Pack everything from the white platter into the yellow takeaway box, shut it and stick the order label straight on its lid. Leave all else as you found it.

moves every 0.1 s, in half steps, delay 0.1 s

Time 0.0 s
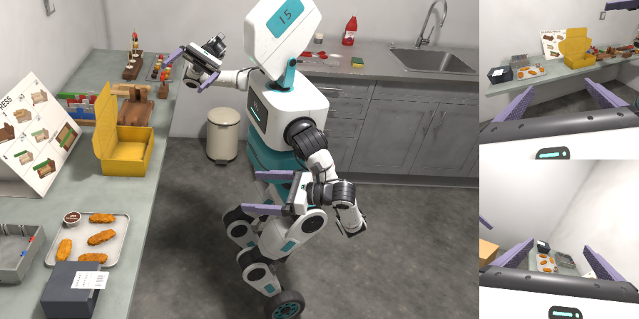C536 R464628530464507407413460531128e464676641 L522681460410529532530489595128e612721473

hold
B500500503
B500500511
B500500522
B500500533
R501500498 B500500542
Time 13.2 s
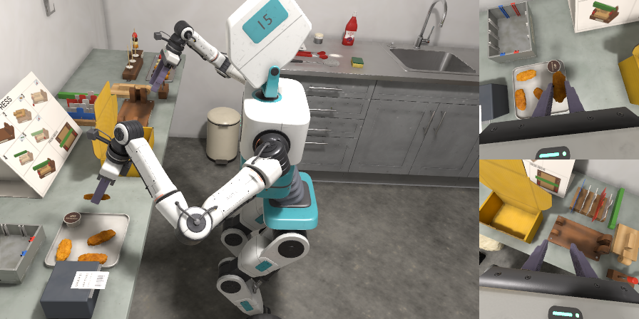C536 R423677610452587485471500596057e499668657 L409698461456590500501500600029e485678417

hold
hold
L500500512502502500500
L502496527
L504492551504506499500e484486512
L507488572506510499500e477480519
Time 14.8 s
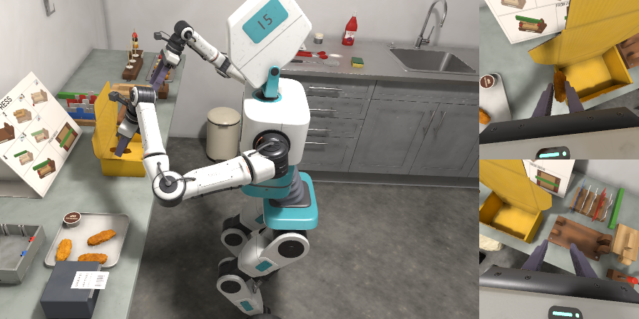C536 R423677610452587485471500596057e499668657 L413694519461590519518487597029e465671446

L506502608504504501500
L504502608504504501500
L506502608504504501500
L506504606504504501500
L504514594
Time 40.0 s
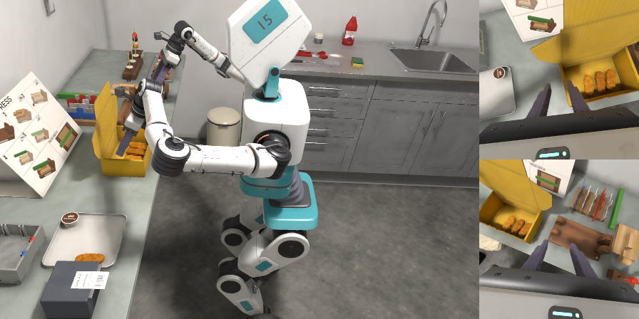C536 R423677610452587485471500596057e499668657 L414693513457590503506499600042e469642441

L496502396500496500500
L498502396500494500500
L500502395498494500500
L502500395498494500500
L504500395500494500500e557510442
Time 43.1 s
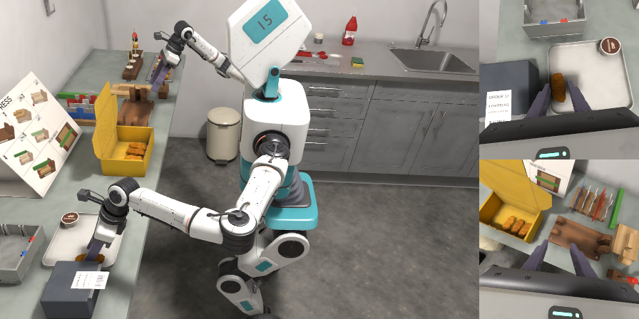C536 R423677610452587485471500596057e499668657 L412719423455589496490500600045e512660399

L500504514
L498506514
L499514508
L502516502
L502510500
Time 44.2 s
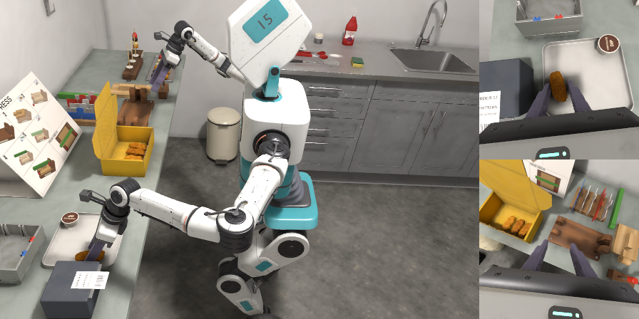C536 R423677610452587485471500596057e499668657 L411723425455589496490500600032e511660399

L498502500500500500497
hold
L500498500
L500490500
L498474500
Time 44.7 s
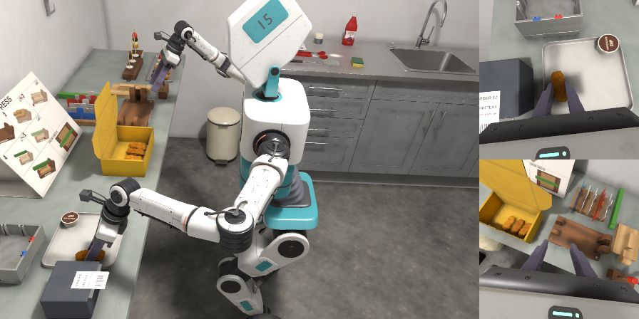C536 R423677610452587485471500596057e499668657 L411722426455589496491500600029e511659399

L498458502
L499442504
L501430506
L501426508
L500436510
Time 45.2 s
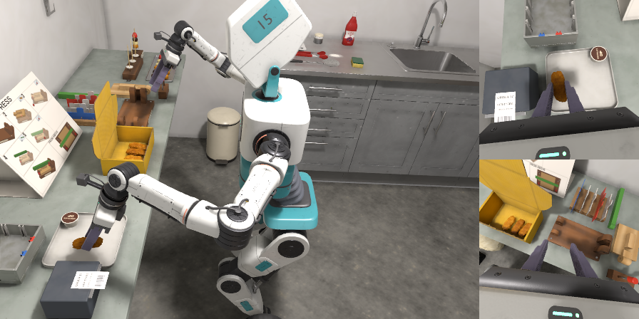C536 R423677610452587485471500596057e499668657 L411708427455589496490500600029e510657400

L499454508
L499470504
L500484502
hold
hold
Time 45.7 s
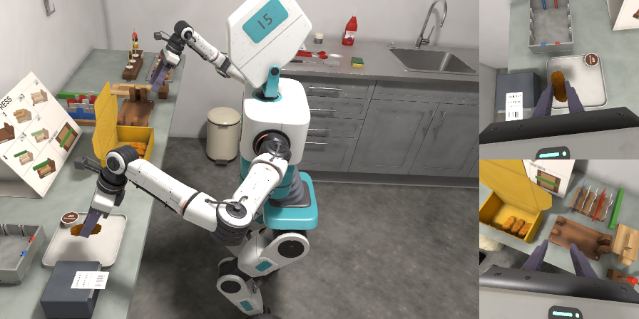C536 R423677610452587485471500596057e499668657 L411698428455589496491500600029e508655400

hold
L500498510
L500498526
L498496550
L501494571500502498500e467486517
L502492591500504498500e460482522
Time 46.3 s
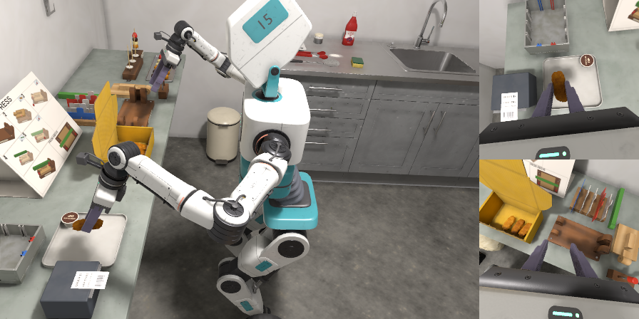C536 R423677610452587485471500596057e499668657 L411698434455589496491500600029e506654402

L500492603500504500500e451484529
L500492607500504500500e446484534
L502492608500504498500e443478542
L502492608500504498500
L502490608500504498500
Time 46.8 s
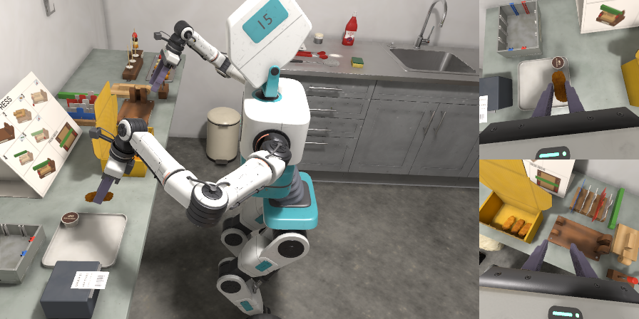C536 R423677610452587485471500596057e499668657 L411696461456590497494500600029e492649410

L502492608502504498500
L504494608502504500500
L506498608500506500500
L506498608
L508500608500504498500e456482576
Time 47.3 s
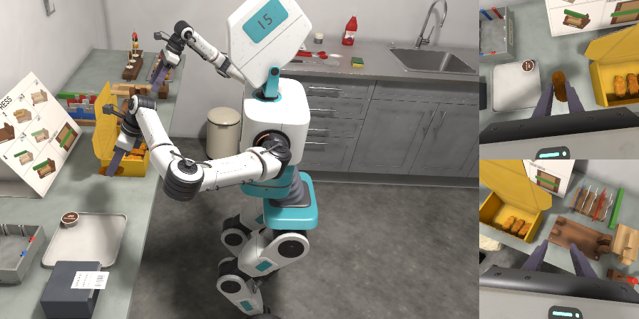C536 R423677610452587485471500596057e499668657 L412694494457590499498500600029e474644431

L510504607e462484577
L510506607502504500500e465490580
L512508605502506500500
L512518595
L510534578500504500500
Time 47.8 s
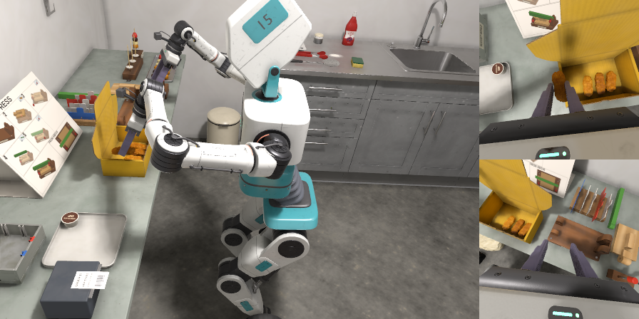C536 R423677610452587485471500596057e499668657 L415695520458591500501500600029e466642449

L505560547
L503578521
L501578506
L500564502
L500550500
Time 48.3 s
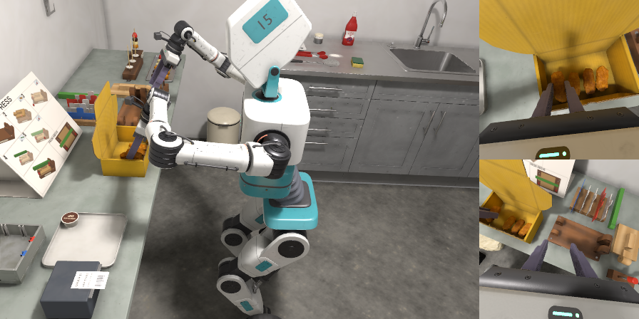C536 R423677610452587485471500596057e499668657 L416711532458591501503500600029e462649458

L500542498500500500510
L500534498
L500526500
L500514500
L500504500
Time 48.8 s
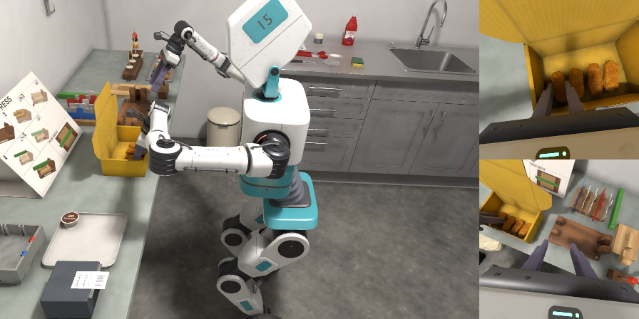C536 R423677610452587485471500596057e499668657 L416722532458591501503500600029e462655458

hold
hold
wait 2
L500490500
L500476500
L500454500
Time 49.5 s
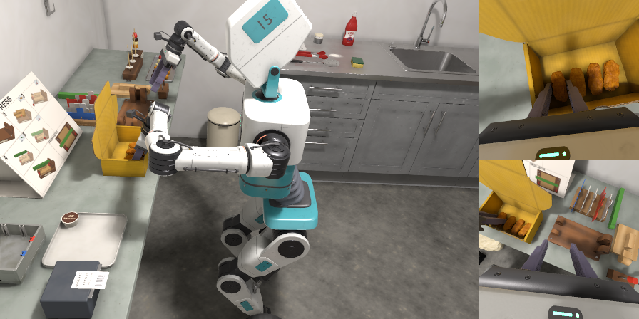C536 R423677610452587485471500596057e499668657 L416721532458591501503500600039e462655458

L500436500
L502416500e506456501
L505408497e511446496
L504412486e512454488
L501430470500500500506
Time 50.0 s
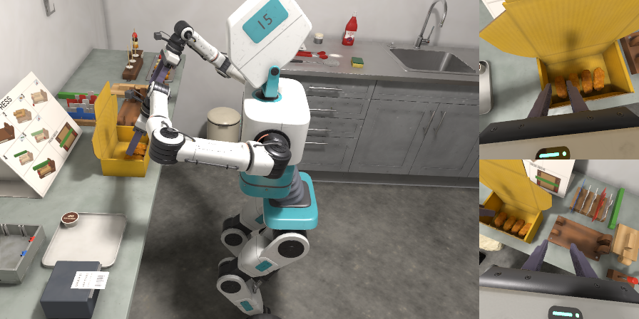C536 R423677610452587485471500596057e499668657 L417701531457591501503500600039e463645458

L497456443
L492480418500498502510
L488496405
L485500401500498502505
L479500400
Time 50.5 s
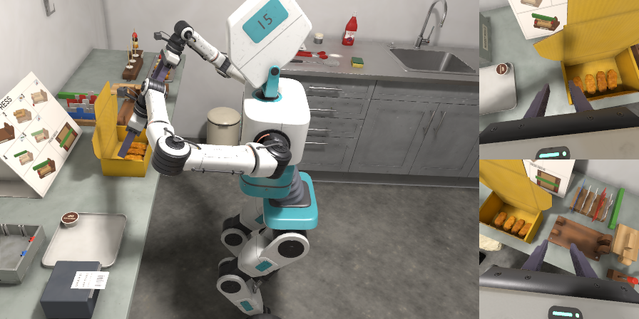C536 R423677610452587485471500596057e499668657 L415693512456590501502500600054e468641443

L473500401500498502500
L466498404
L459496409500498502500
L451496412499498504500e528506462
L447496413
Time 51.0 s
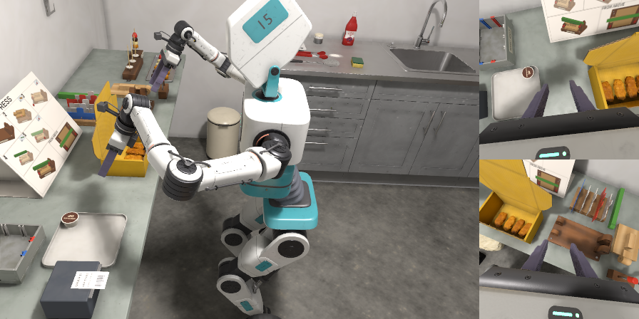C536 R423677610452587485471500596057e499668657 L406692486455589501501500600054e478646425

L444494415499498504500
L444498417
L449516423499498504500
L457538435
L473556451500498502500
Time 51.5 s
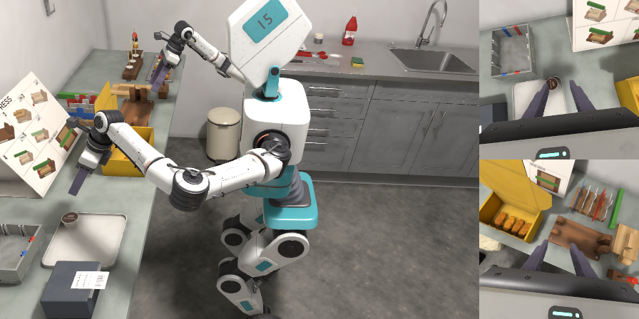C536 R423677610452587485471500596057e499668657 L392694463452588500500500600054e482648419

L486560470
L494548485
L497530493
L500512498
L500502500
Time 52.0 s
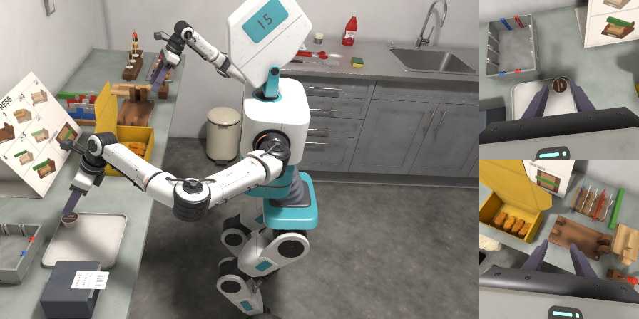C536 R423677610452587485471500596057e499668657 L389706457452588500499500600054e484654417

L500500500
hold
L500502500
L498508500
L496518499500500500503
L492530501
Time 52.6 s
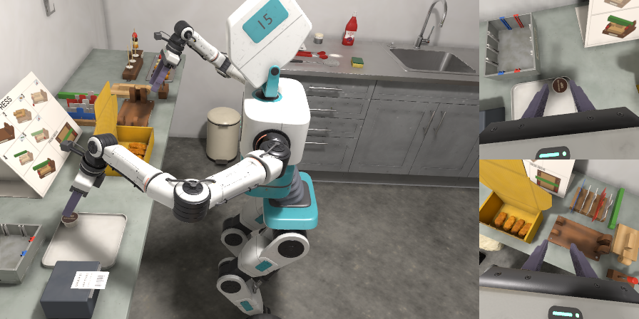C536 R423677610452587485471500596057e499668657 L388707457452588500499500600054e484655416

L490538500
L488542500
L488542498500500500504e495508505
L490532498
L494520499
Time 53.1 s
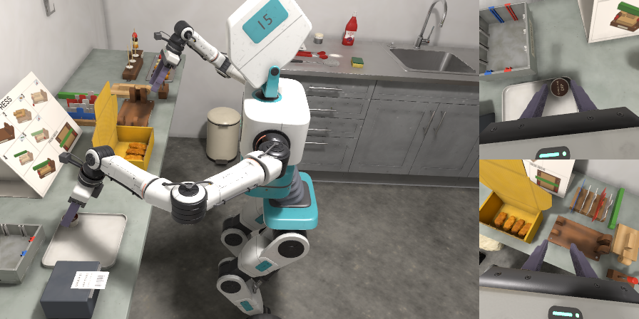C536 R423677610452587485471500596057e499668657 L386718457452588500499500600058e482658418

L498512500
hold
L500500500
L500498500500500500497
hold
L500500500
hold
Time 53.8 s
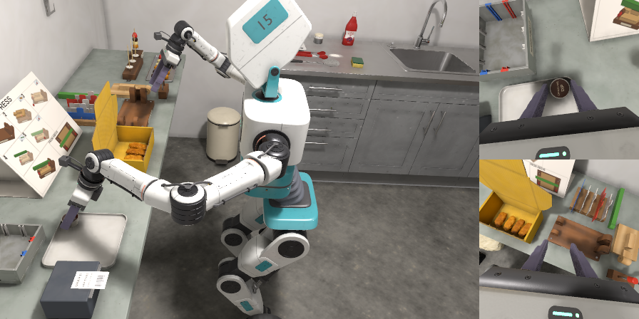C536 R423677610452587485471500596057e499668657 L385719457452588500499500600058e482659418

L500500500500500500497
hold
L500500500500500500497
hold
L500500500500500500497
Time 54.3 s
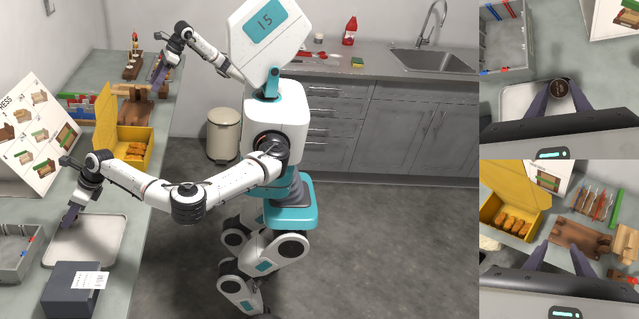C536 R423677610452587485471500596057e499668657 L385720457452588500499500600050e482659418

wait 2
L500492500
L500482500
L500466502
L502450502
L501434506
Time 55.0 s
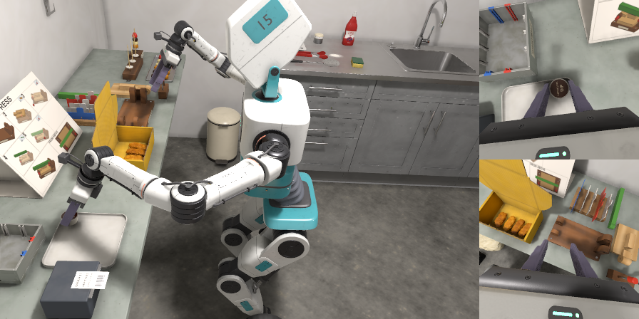C536 R423677610452587485471500596057e499668657 L385716457452588500499500600049e482658418

L503426509
L503432509
L503444507
L501462504
L499476504
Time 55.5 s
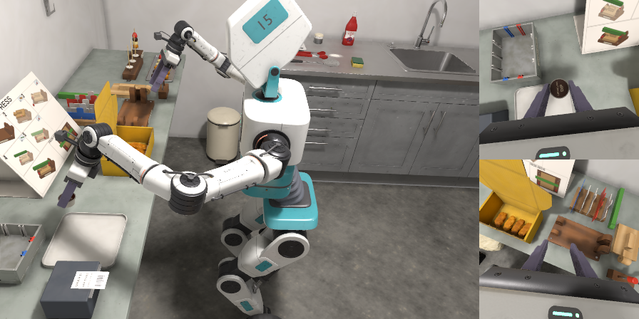C536 R423677610452587485471500596057e499668657 L386698459452588500499500600049e481651420

hold
L500496500
hold
L500500500
hold
L507500507
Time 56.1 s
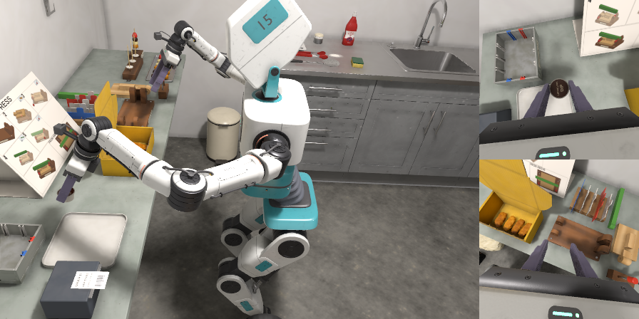C536 R423677610452587485471500596057e499668657 L386695459452588500499500600049e481650420

L515500519
L527498535500502500500
L539496550500502498500
L549496564501502496500
L557496578499504496500e492482513
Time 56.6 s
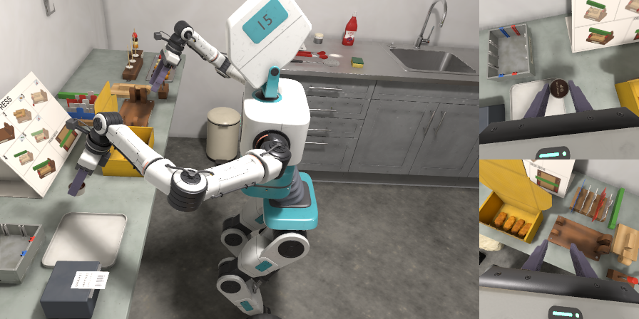C536 R423677610452587485471500596057e499668657 L394694470453588500500500600049e481649421

L558496584
L553496587500502498500
L545498592501504496500
L534498594501504496500
L524500597501504496500
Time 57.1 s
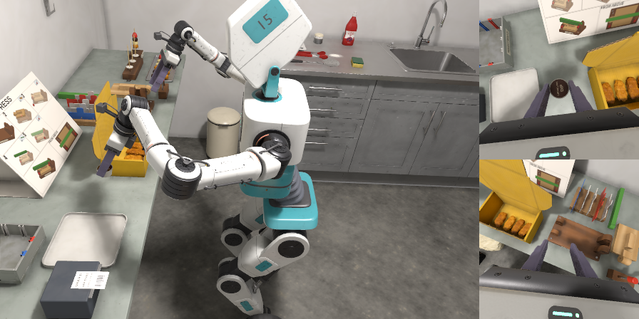C536 R423677610452587485471500596057e499668657 L407694492455589501503500600049e477646426

L513502599
L499504601501502496500
L487506599
L479506598500502498500e472490589
L475508595
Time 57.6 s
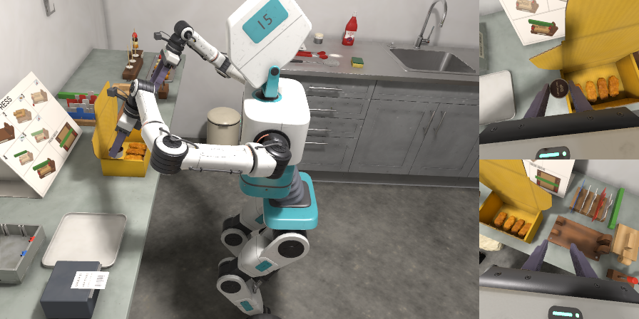C536 R423677610452587485471500596057e499668657 L407695519458591502505500600049e466644447

L475518585502502500500
L475532569
L476554541502502500500
L477570517
L483566503
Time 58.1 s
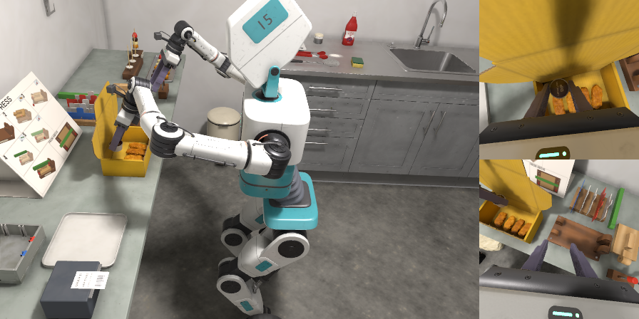C536 R423677610452587485471500596057e499668657 L401704537459591503506500600049e462646467

L490552500
L494542501
L496538499500500502508
L498532500
L502524498
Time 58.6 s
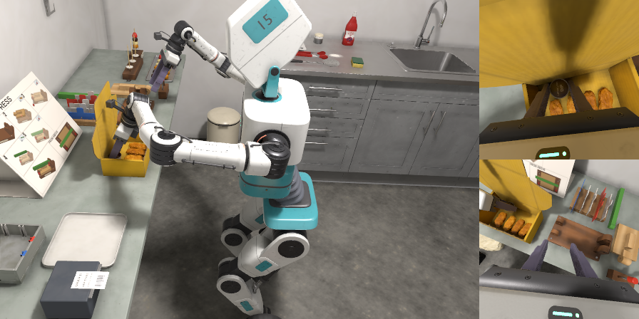C536 R423677610452587485471500596057e499668657 L398717537458591503506500600049e461654468

L500512500
L500504500
hold
hold
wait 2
L500488500
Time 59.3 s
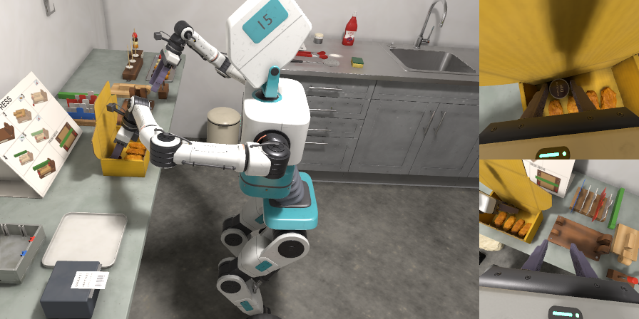C536 R423677610452587485471500596057e499668657 L398720537458590503506500600057e461655468

L500474500
L502452500
L506432499
L516416498
L523406497498504500500
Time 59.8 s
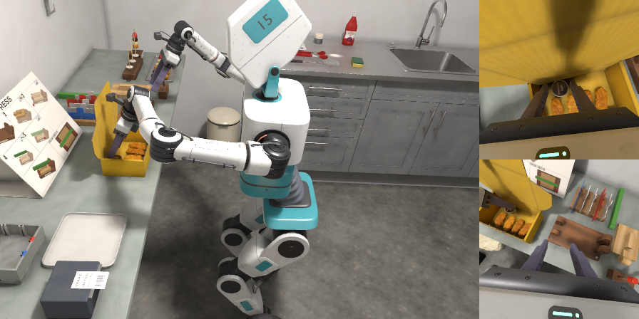C536 R423677610452587485471500596057e499668657 L399708537457590503506500600057e461651467

R498500498502498500500 L527408484494514499500
R494498497502496500497 L527418470492524499497
R491498493502494500500 L522436461492532497500
R488498488502490500500 L517452458492534497500
R480496485504486501500 L515462456490534498500
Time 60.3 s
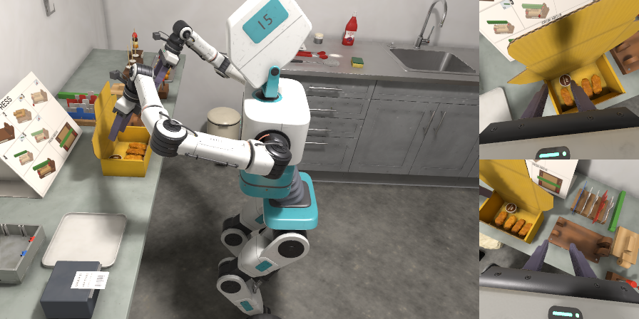C536 R422677609453587485467499594054e497668656 L406686530459591507526505596057e464640460

R477494480506484501500e480486487 L515464456490534498500
R473494478506482499500 L515464456490536498497
R471494477506478499497 L515462456490536498495
R469494475508476501500 L511466457492534499500
R469494475508478501500 L506470460494536497500
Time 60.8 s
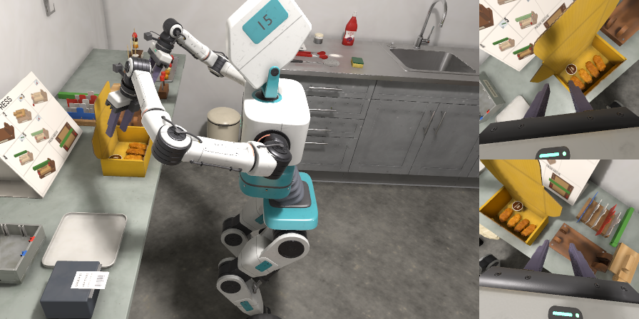C536 R414676603457588481449493586051e489665650 L410675517463592512559513580049e469637446

R469494475508478501500 L502474464494536497500
R469494475508478501500 L497480465496536497497
R469494477506478501500 L492484471499536496500
R469492475506478501496 L486488472501536496500
R469494475508478501500 L482492475501536496500
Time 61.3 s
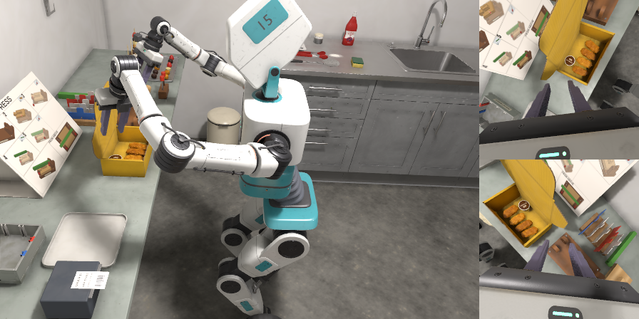C536 R407674597461589478433489574051e483662644 L409670509471593521581512558046e471637441

R469494475508478501495 L477498476503536496495
R469492477506478501500 L473502480505536495500
R469494477506478501500 L470504481505536495500
R473494478506480501500 L466508487507534495500
R477496480506482501500 L463510488507534493496
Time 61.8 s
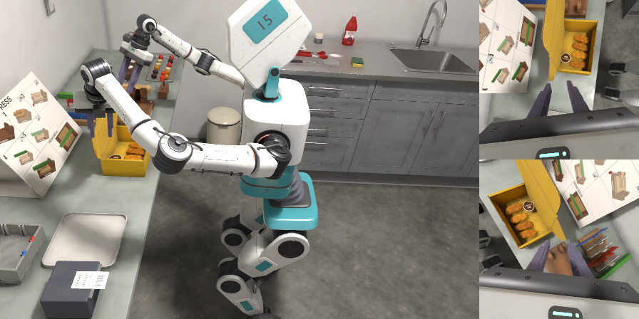C536 R398672590465591476419484557046e476657634 L403670503485593532596506527041e469640443

R480496485506486501500 L463512490507530493500
R483496489504490501497 L469512493507524495500
R489496492502494500497 L477510494504516499500
R495500495502496500497 L484506496502510500500
R498500498502498500497
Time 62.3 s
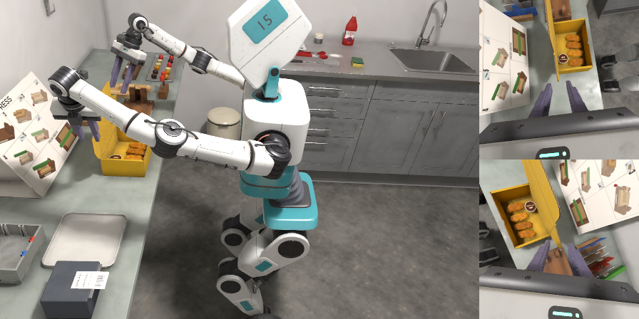C536 R394671587468592476414482548046e472652627 L395673501498591540600500505037e465639458

L496500499500502500500
R500500500500500500497
R500500500500500500497 L500500500
hold
hold
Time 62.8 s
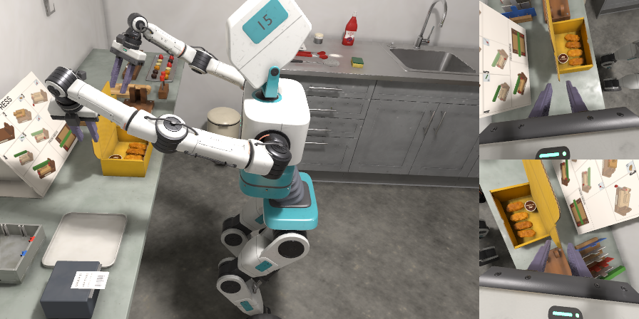C536 R394671586468592477413482547043e472652627 L394673501499591540600500503037e464638463

hold
hold
R498506500 L499510504500500500497
R494514497500500500497 L500522510
R491526495 L500536516
R489536490 L499546522500500500494
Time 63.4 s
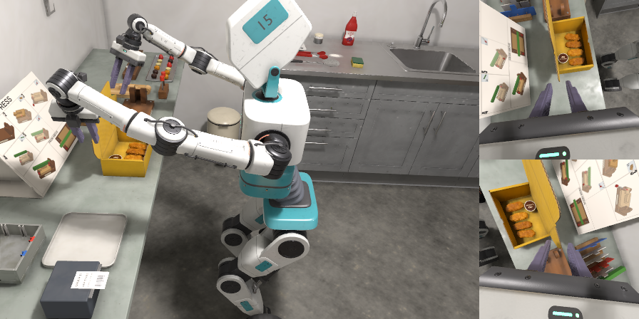C536 R393673586468592477414482547043e472653627 L394675502499592540600500503034e464640461

R489540490 L498550524
R489538490500500502495 L501550522
R491530493 L502540516
R494518497 L500526512502500500500
R498508500 L499512508
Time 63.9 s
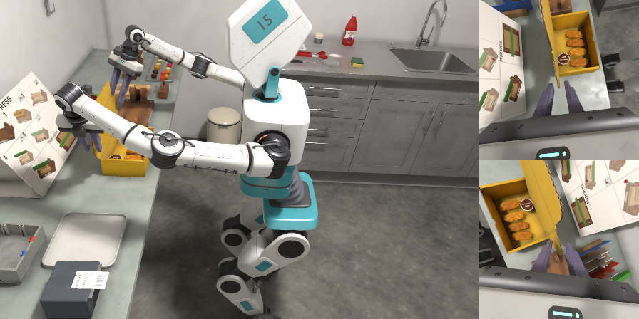C536 R390682584468592477414481547035e471658627 L394688507499592540600500503028e463648457

R498502500 L500504502
hold
L500500500500500500473
hold
hold
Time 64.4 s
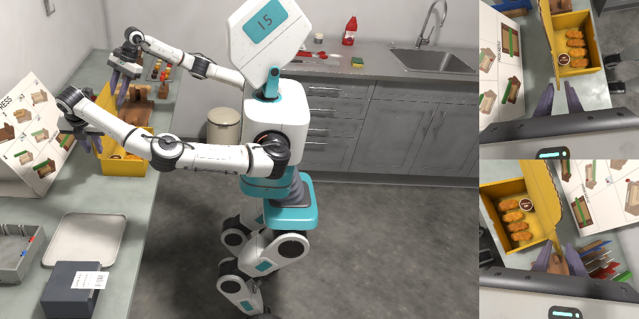C536 R390683584468592477414481547035e471658626 L394689508499591541600500503028e463649456

hold
hold
hold
R502500500498502498500
R502500500498508498500 L504500501500492500500
R504500501496516497500 L508500499500484500500
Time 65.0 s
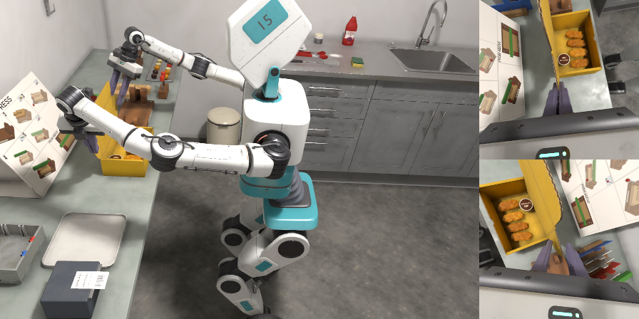C536 R390683584468592476414482547035e471658626 L394689508498591541600500503002e463649456

R508500499495526495500 L514500500500474500500
R510500500495532493500 L516500502500466500500
R510500500495536493500 L517500505500462498500
R512500498495536491500 L517500507500460498500
R512500498495536491500 L517500509500460498500e515492468
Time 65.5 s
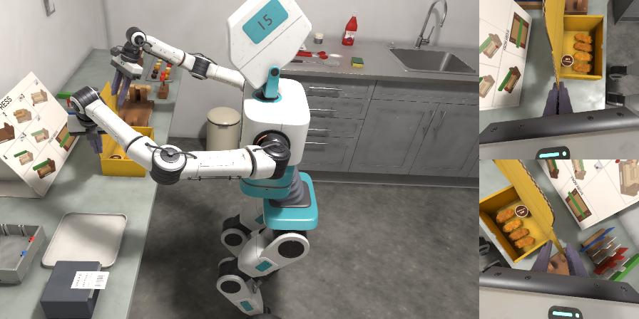C536 R392683583467592481428488568035e472659627 L397689509488591539596501529002e466651444

R513500496495536493500 L517500509500462498500
R513500494495536493500 L517500511500462498500
R511500494495536493497 L516500513500462500500
R511500492495536493509 L516500515500462498500
R512500490497536493500e497490491 L514498514500462498500
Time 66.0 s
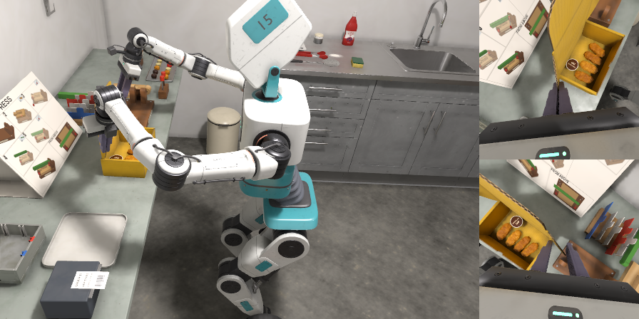C536 R395683583468594488455496589036e471658626 L402689511474591532579501562002e469649437

R512500488497536491500e496480489 L512500516500462498500
R513500484497536491500e499472492 L511500518500462500500
R511500483497532493500e501472494 L511500520500462500500
R511500483499526496500e499474492 L511500522500464500500
R509500481499520496500e496478487 L509500522500464498500
